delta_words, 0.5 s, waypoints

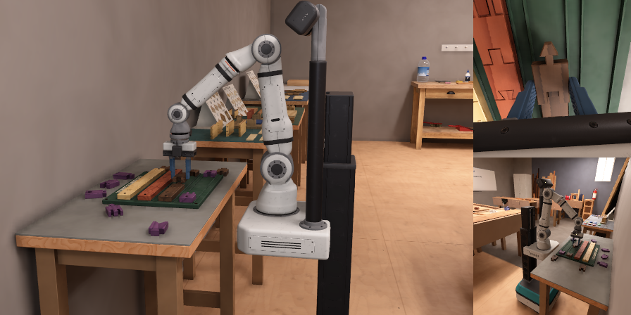R -201 448 1800, 0 100 0, 99 0 -17, 43. Base. Camera 505, 0 21 98, 100 0 0

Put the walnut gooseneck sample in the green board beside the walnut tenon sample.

R down 12 close 9 B500500500
